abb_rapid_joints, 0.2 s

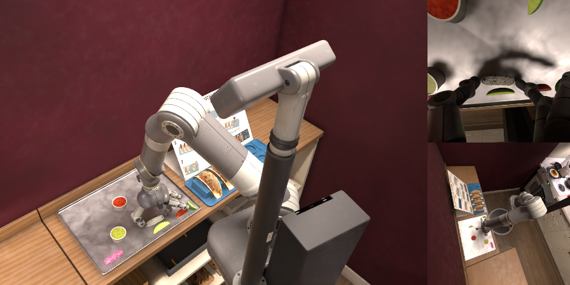R joints -55 39 -25 123 29 29 79, 423 237 909, 0 -1 -100, 9 -100 1, 75, tips 0 -52 176, 30 125 157, 0 47 178, -30 125 157. Torso joints 863. Base. Camera -422 524 2083, 63 -39 -67, -48 -87 5
MoveAbsJ [-55.4,38.7,-24.7,123.5,29.1,29.2,79.1], vmax, fine, tool0;
g_MoveTo 75.2;
Set_thumb [0.0,-51.6,176.0];
Set_index [30.3,124.8,156.9];
Set_middle [0.0,47.0,178.3];
Set_ring [-30.3,125.1,156.6];
Set_torso [862.8];
Set_base [0.0,0.0,0.0];

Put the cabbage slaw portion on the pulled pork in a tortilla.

MoveAbsJ [-55.0,39.2,-24.1,123.4,29.8,28.6,78.8], vmax, fine, tool0;
g_MoveTo 74.8;
Set_thumb [0.0,-50.0,176.0];
Set_index [30.3,124.3,157.2];
Set_middle [0.0,47.9,178.3];
Set_ring [-30.3,124.6,156.0];
Set_base [0.2,0.0,0.0];
